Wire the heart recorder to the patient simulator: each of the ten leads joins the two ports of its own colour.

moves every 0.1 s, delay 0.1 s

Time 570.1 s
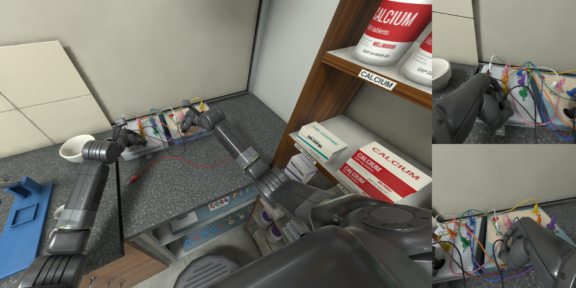C548 R462623390431572501500498600000t519540605i520549606m507545563r490543556l478542551e545613309 L422626372548572550571502429001t524466606i519444607m507455563r490458556l478458551e413614255

hold
L501510499
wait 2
L501510500t497476484r500499500
L502511500
hold
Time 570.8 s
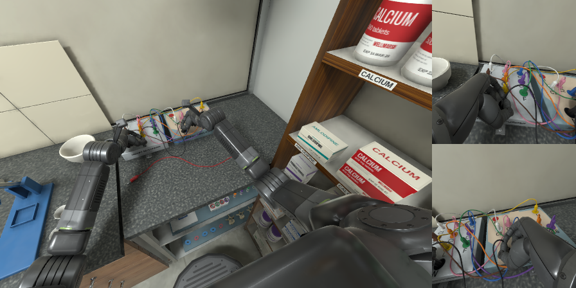C548 R462623390431572501500498600000t519540605i520549606m507545563r490543556l478542551e545613309 L423626372548572550571502429001t524465606i519444608m507455563r490457556l478458551e414614254

L501512500
L502513500
L502513499
L502514499
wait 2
R500505499499500499500 L501506500499500500500
R499500499500500500500 L500500500500500500500t499481489i504518489
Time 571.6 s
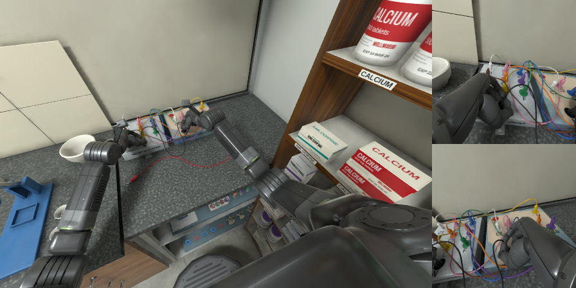C548 R462623390431572502500498600000t519540605i520549606m507545563r490543556l478542551e545613309 L423626372548572550571502429001t524465606i519444608m507455563r490457556l478458551e414614255

R499499499t502515490i503488490m500500502r500499502l500499501 L500499500t499493497i501507497
R500499499t500502498i500503498m500500504r500499504l500499503 L501499500t500501500i500499500
R500499499t499491501i498514501m500498508r500497507l501497506 L501499500t500501500
Rt499488503i498516502m500499509r500498508l501498507 Lt500502500i500497500
Rt500486504i498515502 Lt500503500i500497500
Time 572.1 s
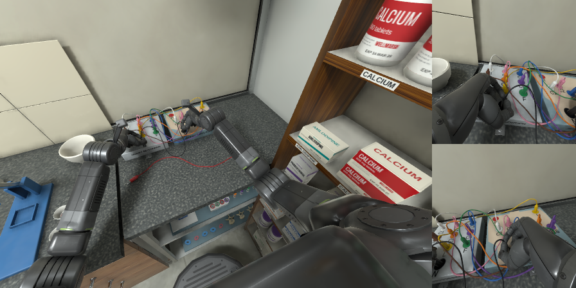C548 R462623389431572501500499600000t518539604i519553606m507544567r490541560l478540554e545613308 L423626371548572550571502429003t524467606i519443608m507455563r490457556l478458551e414614253

Rt500494501i499506501r500500502 Lt499506500i499493500m500501502r500501501l500501501
Rt500499499i499500500m500500502r500500501l500500501 Lt496506500m500501506r500500503l500500503
Rt500502499i500498500r500500501 Lt495503500r500502506l500501504
Lt496499500m500500506r500501504l501502506
R501497499501500500500i500499500 L500497498t497497500m500500506r500503504
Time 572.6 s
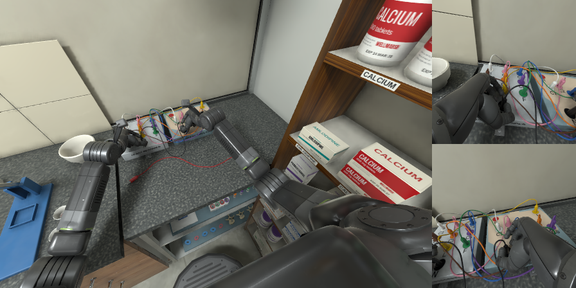C548 R462623389431572501500498600011t518528607i517566608m507543574r490540566l478539559e545613307 L423626371548572550571502429012t521473606i518436608m507456567r490458559l478458553e414614253

R504490498502501499500 L498488496499500501500r500502504l500501502
R508483497504501498500 L495478492498501503500m499500503l500500502
R511481494509503497500e510504496 L492470486496505507500
R512484492514506498500e512510488 L490471481495509511500m500500501r500499501
R512488490517508500500 L488478476496512513500r500499501
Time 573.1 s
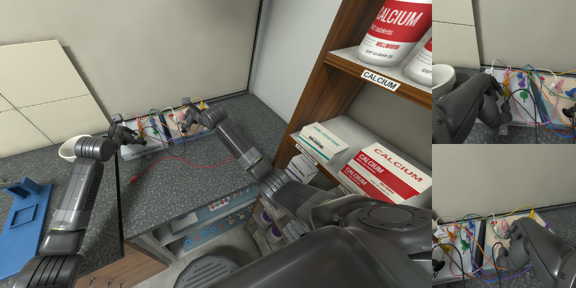C548 R465617388433574508503492600009t518530607i517565608m507543574r490540566l478539559e548614307 L421619368546575547569503428010t518471606i518435608m506456573r490461565l478460558e410612253

R513491489518508500500 L487489473499514514500l501501501
R514494488518508501500 L486499471503514514500
R517495488517508501500 L485504470507512514500
R521497486517508500500e511517470 L486506471510510514500
R525499484517509499500e517514470 L487507472511508514500
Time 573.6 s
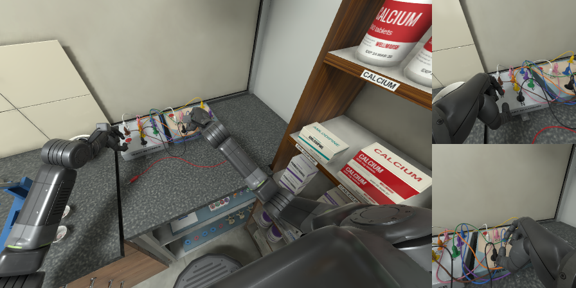C548 R472613385436567539516462591009t518529607i517565608m507543574r490540566l478539559e552623294 L414615355535585539549519415009t518470606i518435608m507456574r490460566l479461560e398609243

R532502480516509496500e520513466 L488508474510506515500
R537504476513508493500e518513461 L489509476510504516500
R537505477508508488500e514511464 L490509478509502517500
R533505480504508485500 L492508479508500518500
R528504484500508483500 L493507480507497518500
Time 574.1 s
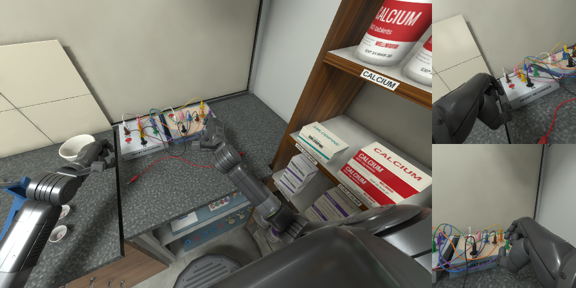C548 R488614375450560563523440576009t518529607i517565608m507543574r490540566l478539559e561629276 L406619343515584552531545417009t518470606i518435608m507456574r490460566l479461560e393611223

R524505487497508483500 L496508482505495518500
R520504489496508483500 L498507485503493517500
R518505490495508483500 L500507487501491517500i500501500
R516504492495508483500 L502507489499489516500
R514503494494507484500 L504506491497487515500e529517502
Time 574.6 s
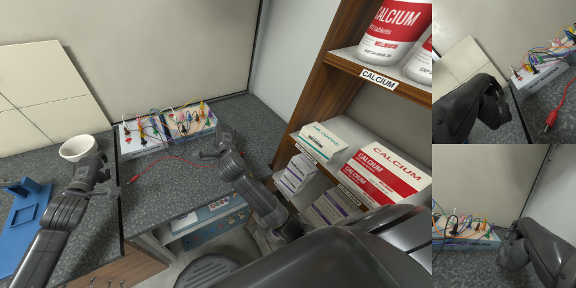C548 R502617369480573565515437576009t518529607i517565608m507543574r490540566l478539559e564630272 L403623334484580558522560423009t518470606i518436608m507456574r490460566l479461560e402619212

R514504495493506484500 L506505493495486513500e529515508
R514504495493506484500 L507505495493486511500e529514514
R513504496493506484500 L509504498491486510500
R512504496492505484500 L509504499490486509500
R512504497491505484500 L510504500489486507500
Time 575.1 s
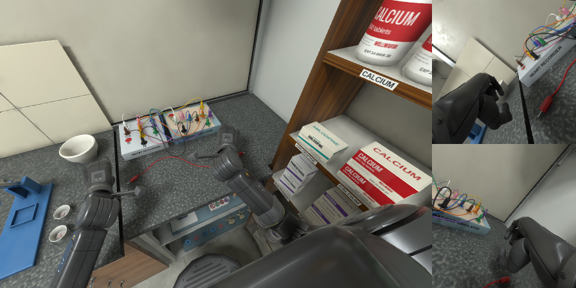C548 R510619365509582557507442582009t518529607i518565608m507543574r490540566l478539559e561629275 L404626330454578543527558423009t518470606i518436608m507456574r490460566l479461560e416627217

R512505498491504484500e495496513 L511504501488487505500
R511506498491504484500e496496513 L511503503487487504500e516499533
R511506499490503484500 L512503503486487504500e507494536
R511506499490503485500 L511503504486488503500e504491537
R511506499489502485500 L511503504485488502500e505490537
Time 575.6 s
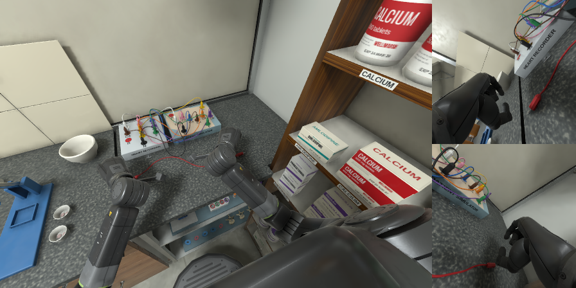C548 R517623363536583542498456590009t518529607i517565608m507543574r490540566l478539559e558628281 L409628329440579513540544420009t518470606i518436608m507456574r490460566l479461560e426628232

R510507499489502486500 L511504504485488501500e511490536
R510507500489501486500 L512504504485489501500
R510508500489501486500 L512504504485489501500
R510509500489500486500 L512504504485490500500
R509512500489500486500 L512505505485490500500e513484531
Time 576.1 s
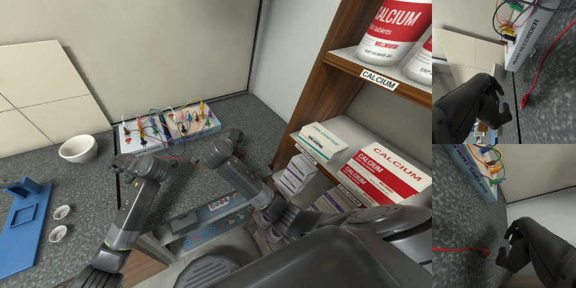C548 R523626362556578526492473596009t518529607i517565608m507543574r490540566l478539559e556626286 L414630330438577483554526420009t518470606i518436608m507456574r490460566l479461560e433623250

R508514500489500487500 L511507504485491500500e507482530
R506517499492500490500 L508508503488493501500e503485522
R503516498496500494500 L504509501492496501500e502491513
R501510497499500497500 L502506499e501496506
R500503498 L500502498499499500500
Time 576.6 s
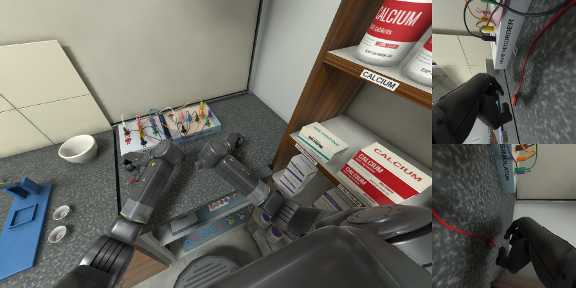C548 R528634362573567513488493599009t518529607i517565608m507543574r490540566l478539559e556625288 L420634331442567455566508426009t518470606i518436608m507456574r490460566l479461560e437616262

hold
hold
hold
hold
L499499498
L499499497
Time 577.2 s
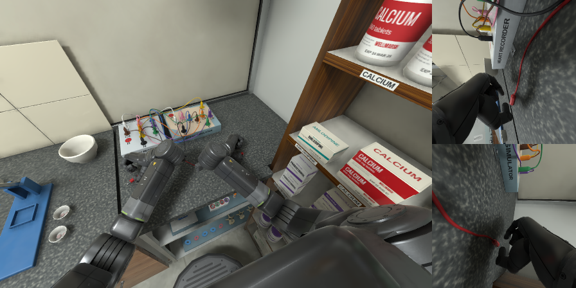C548 R528635362573567513488493599009t518529607i517565608m507543574r490540566l478539559e556625288 L420635331442567454567507426009t518470606i518436608m507456574r490460566l479461560e437615263

hold
hold
hold
R500506498 L500506499500499500500e496499501
R501513498500501500500t500502500i500497500 L499513498t500497500i500503500e493498501
R501515498t500504500i501495500 L499514498500499500500t500495500i501505500e493498501
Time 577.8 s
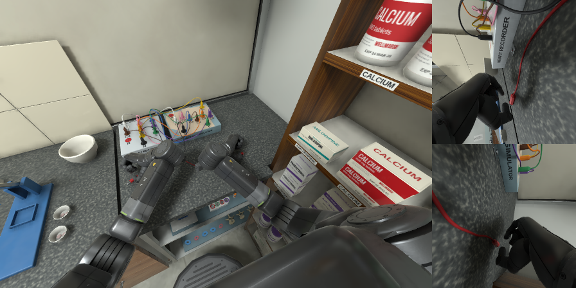C548 R528636362573567513488493599009t518529607i517565608m507543574r490540566l478539559e556625288 L420636331442567453567507426009t518470606i518436608m507456574r490460566l479461560e436615263

R500510499 L499511499501499500500i501505500e496499500
R499506499t500503500i501495500 L500506499t500497500i501505500e498500500
Rt500502500i500496500
Rt501500500i500499500 Lt500500499i500503498l500500499
Rt502501499i501497498m500500499r500500499 Lt501497497i501506496m500500497r500500497l500500498
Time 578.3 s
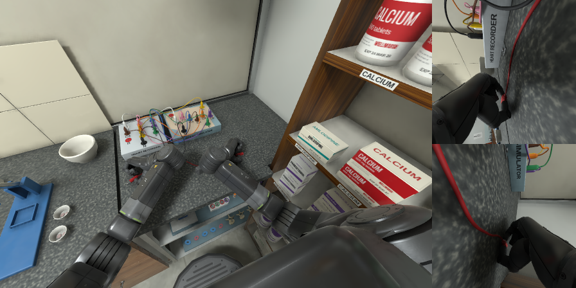C548 R528641362573567513489493599003t516533606i518559608m507543574r490540566l478539559e557626286 L420641331443567453568508427002t517466606i519441609m507456574r490460566l479461560e434615263

Rt502504497i501494496m500500497r500500497l501501498 Lt501494496i501507495l501500497
Rt502507496i501492495 Lt501497498i500503498m500500497r500500497
Ri501492496m500500497r500500497l501501497 Lt501497499i501504499m500500497r500500497l501499497
Rt502507497i502491496m500500497r500500497 Lm500500497r500500497
Rm500500497l500500498 Lm500500497l500500498
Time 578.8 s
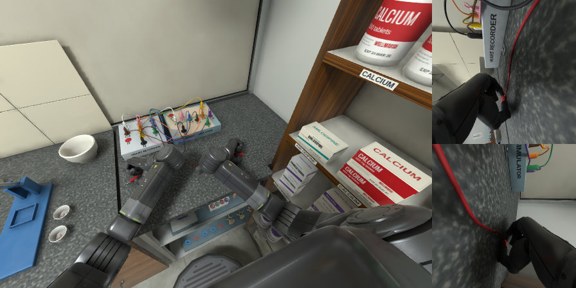C548 R528641362573567513489493599001t517534605i518558607m507543571r490540563l479540557e557626286 L420641330443567453568507427002t517466606i518442607m507456570r490460562l479461556e434615263

Rm500500497r500500497l500500498 Lt501496498i500505498m500500497r500499497l500500498
Rt501507497m500500497l500500498 Lt501495497i500506497m500500497l500500498
Lt501494497i501507497m500500497r500499497l500499498
Rm500500497r500501497l500501498 L499500499t501495497i501506497m500500497l500499498
L499499499t501494497i501507497r500499498
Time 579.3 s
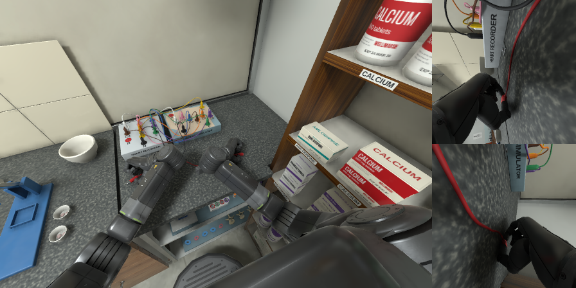C548 R528641362573567513489493599001t517535605i519558608m507543567r490540560l479540554e557626286 L420641331443567453568507427002t517466606i518442608m507456565r490459558l479460553e434615263

R500500499 L497495498t502493496i502508496m500499498l500499499
R500498499m500501498r500501499l500501498 L494489495500501500500t501494497r500499499l500499499
R500496499 L491487487500505500500t501496498i501504498r499499499
R500493499 L490488479500510500500t500497498
R500492498t500504498i500493496m500501499r499501499 L490490474500512500500
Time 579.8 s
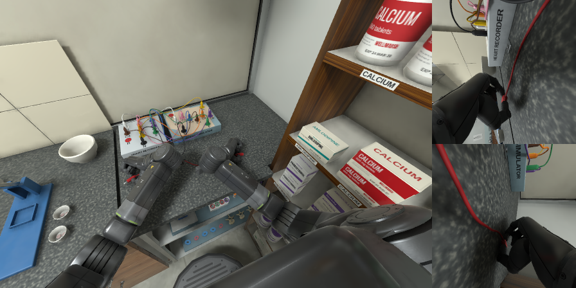C548 R528640362573567513489493599001t518534605i519558608m507544563r490542557l478541551e557626286 L418637328442567454566507426002t518466606i519443608m507455563r490458556l478458551e431616260

R499492498t500502500i500496498 L492491475500511500500m500500501r500499500
R500494499t500502499 L494494480500509500500
R500495500m500500501 L496496487500506500500
Rl500500501 L498497493
hold
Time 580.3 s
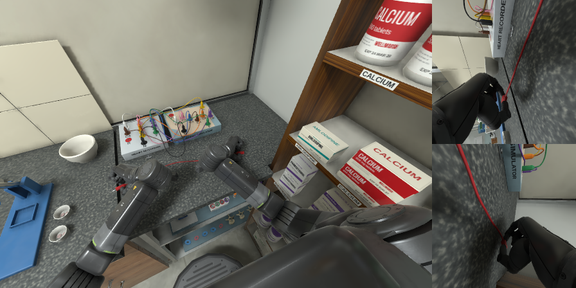C548 R528637362573567513489493599002t518534606i519558608m507545563r490542556l478542551e557626287 L414634319435567466552507415002t518466606i519443608m507455564r490457556l478458551e421620248

hold
hold
R497491499501500502500 L498489500502500500500
R494482500501499504500 L496478501505501499500
R488475502503498509500 L492471501510503497500
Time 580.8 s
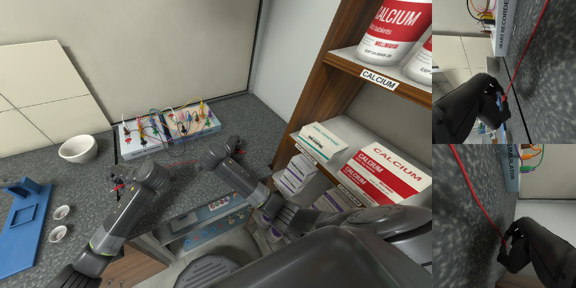C548 R527635362572568513489492599002t518534606i519558608m507545564r490542556l478542551e556626287 L413631318434568467552509415002t518466606i519443608m507455564r490457556l478458551e420620248

R484474503505497513500 L489472502515505496500e495504486
R480474505506496516500 L485474503518506495500e502510479
R478475508506495516500 L484476504519506495500t501496498e501510479
R476476511505494516500 L482477506518505494500e494505483
R476476513504494516500e490495511 L481478509518504492500t501497498e490500488
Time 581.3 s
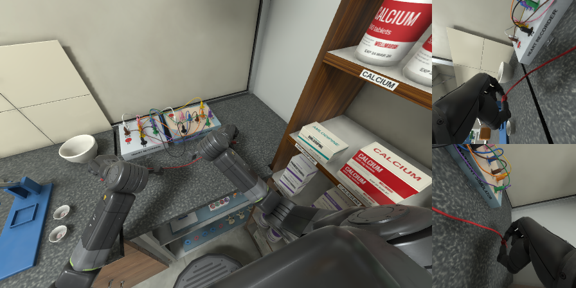C548 R517623366552582524486481597002t518534606i519558608m507545564r490542556l478542551e552625290 L407618321439579494546528416002t518466606i519443608m507455564r490457556l478458551e419622241

R474476516502493517500e496489519 L480479512517501490500e491498495
R474477519500493517500e501484527 L481481514516498489500
R474477522498493517500t499502499i501495497l501500500e499481530 L482481516515495488500
R475477524496493516500t499503499i501494497e492482527 L484483518513493487500
R475477526495493516500t499504498i501493496m500500499e491480527 L486484518512492487500e502493519
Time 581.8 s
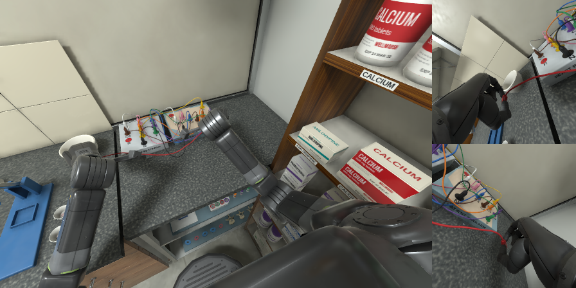C548 R504613374526592529482475595002t517534606i519558608m507545564r490542556l478542551e550619300 L399610328453587515553541426002t518466606i519443608m507455564r490457556l478458551e416622240

R475478527494493516500t500505497i501492495r500501500e490478526 L487485517511490487500e501491520
R475478528493494515500t500507497e489476526 L487486517510489487500e499489521
R475479527492494515500i502491494e490473526 L489487517510489487500e496487521
R475480527491495515500e491471526 L490486517510488488500e494485520
R475481528491496515500t500509496i502489494e492469524 L491487517510487488500e491483519
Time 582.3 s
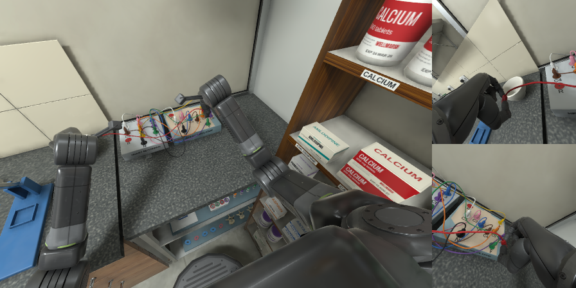C548 R488602389495598517476482595002t517534606i518558608m507545563r490543556l478542551e544607314 L392602339472592527576538447002t518466606i519443608m507455564r490457556l478458551e416617250

R474482527491497515500e489469522 L493488518510488488500e492484518
R473482526491498515500e490468521 L494488518510488488500e493484517
R471483524492499516500e490466519 L496488519511488488500e493483517
R469484524492501516500e486467515 L497488520512488489500e493482516
R467486522492503516500 L500489521512489489500e497484516
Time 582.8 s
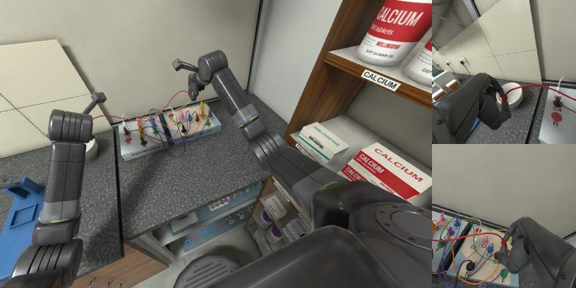C548 R473593402468595500476491597002t516534606i518558608m507545563r490543556l478542551e539590325 L389597350485591539592527472002t518466606i519443608m507455564r490457556l478458551e412608259

R465487520493504516500 L503489523513491488500e498484516
R462488517494506515500 L509489527514492488500e498483516
R462490515495508515500 L514490529514493488500e498483515
R462493513496508515500 L522493531514495487500e499483515
R466495513497508514500 L528495531514497487500e499483513
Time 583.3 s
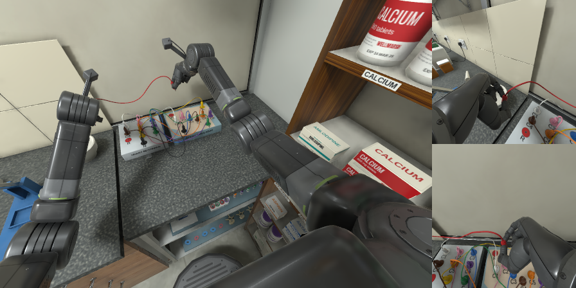C548 R453586412443582493486498599002t516534606i518558608m507545563r490543556l478542551e526575328 L394592364496582558599511491002t518466606i519443608m507455564r490457556l478458551e411599267

R474497512498506510500 L528499524511498491500e501488510
R484499510499504507500 L523501516507499495500t500496498e506494508
R494501505 L513501507t500497498m500500499
Rt501507497i502491494r500500499l500500499 L505499502501500499500
Rt501504499i502493496 L501499499
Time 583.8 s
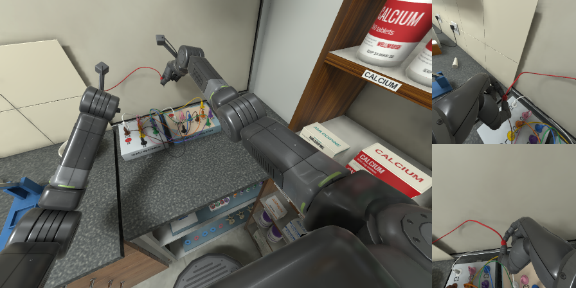C548 R442585417432573495493500600002t516534606i518558608m507545563r490543556l478542551e517562327 L404592374504573568600500494002t518466606i519443608m507455563r490457556l478458551e412595272

Rt500503499i501494497 Lm500500501
Rt500503499l500500501
R501499498m500500501r500500501
Rl501500501
L501499498
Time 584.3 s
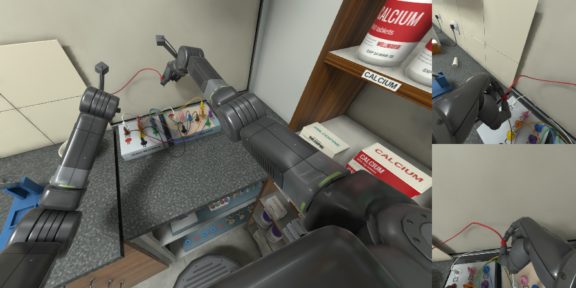C548 R442585418432573495493500600002t516534606i518557608m507545563r490543556l478542551e516562327 L404592374504573568600500494002t518466606i519443608m507455564r490457556l478458551e412595272

hold
hold
hold
hold
hold
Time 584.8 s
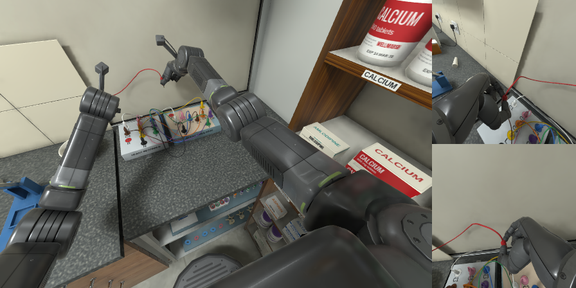C548 R442585418432573496493500600002t516534606i518557608m507545564r490543557l478542552e516562327 L404592374504573568600500494002t518466606i519443608m507455564r490457556l478458551e412595272

hold
Le495496500
L501498499e486489499
Le480483499
Le479481499
Le481481499
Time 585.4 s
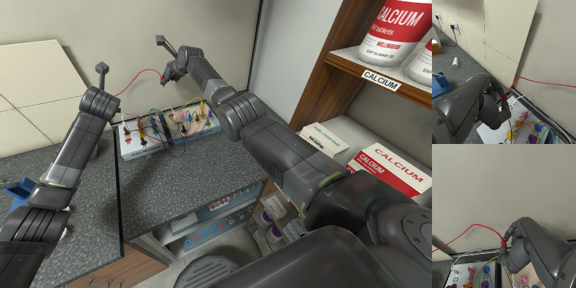C548 R442585418432573495493500600002t516534606i518557608m507545564r490543557l478542552e516562327 L405592374504573568600500495002t518466606i519443608m507455564r490457556l478458551e407591271

Le485483499
hold
L501499499
hold
hold
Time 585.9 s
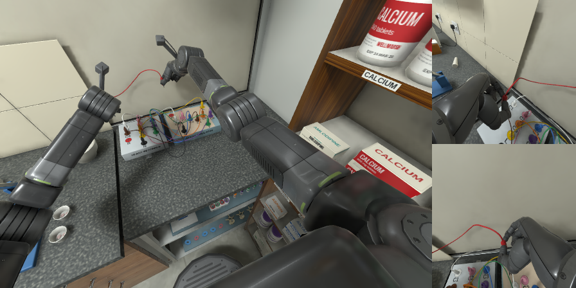C548 R442585418432573496493500600002t516534606i518557608m507545564r490543557l478542552e516562327 L405592374504573568600500494002t518466606i519443608m507455564r490457556l478458551e402585271

hold
R501500498 L501500499e504505501
R501506498e500507500 L501506499e512520502
R501514497e499518500 L501515499e520536503
R502524498e499527500 L501523499t500496497e525545503
R501527498e498529500 L501527500t500497498m500500499e526546503
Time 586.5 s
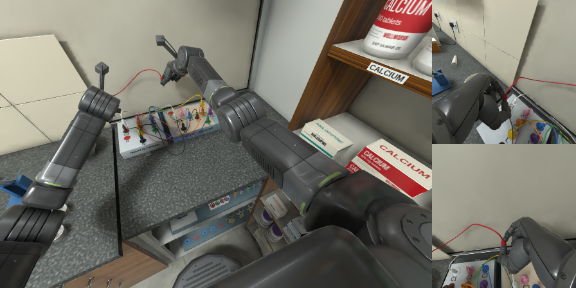C548 R442586417432573495493500600002t516534606i518557608m507545564r490543557l478542552e517561327 L405592374504573568600500494002t518466606i519443608m507455564r490457556l478458551e406589271

R501528498e498530500 L501528499t500496498e524543503
R501524498e498529501 L500524499t500497498e519537503
R501519498e498527501 L500519499e517532504
R501518498e498527501 L501518499e517530505
R501519498e498527502 L501518499e519530506
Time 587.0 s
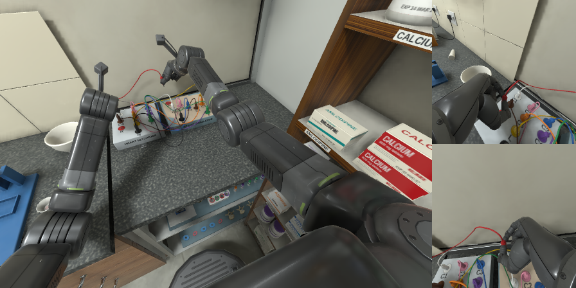C549 R443588415432573495493500600002t516534606i518557608m507545564r490543557l478542552e517566325 L405594372504573568600500494002t518466606i519442608m507455563r490457556l478458551e417598270

R501517498e498528502 L501517499e522530507
R500509498e497525502 L501510499e523526509
R500501498 L501502499e521515508
hold
R501501500 L500501500t500496498
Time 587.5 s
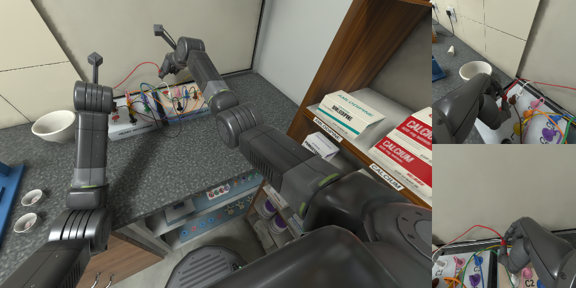C550 R444583413432573496493500600002t516534606i518557608m507545564r490543557l478542552e517570324 L407590369504573568600500494002t518466606i519442608m507455563r490457556l478458551e428602271

hold
hold
Lt501496498
hold
L500499499
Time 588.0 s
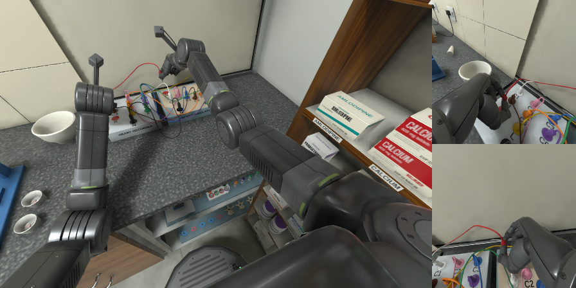C550 R444585412432573496493500600002t516534606i518557608m507545564r490543557l478542552e517570323 L406591369504573568600500494002t518466606i519442608m507455563r490457556l478458551e428602270

R500499499
R499499498 L500498500500499500500
R498499497500500501500 L501497499500497501500e496496504
R497501496e502502501 L502495499499494502500e495493506
R497504497500500501500e503502501 L501494499499492502500e497491507
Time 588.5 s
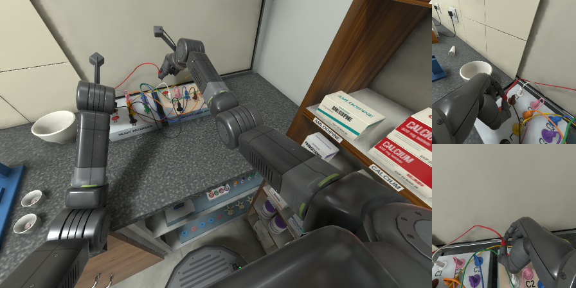C550 R444585412432573495493500600002t516534606i518557608m507545564r490543557l478542552e517570323 L406590369501573568600501497002t518466606i519442608m507455563r490457556l478458551e427602271

R498505498e503501501 L501492500499490503500e502489509
R499508498500500501500e503503500 L502493500499488503500e502487510
R500509498e503504500 L502495499499487503500e499485510
R501511498e503504500 L502498499500486502500e498484510
R502511499e504503501 L501501499500486501500e499485510
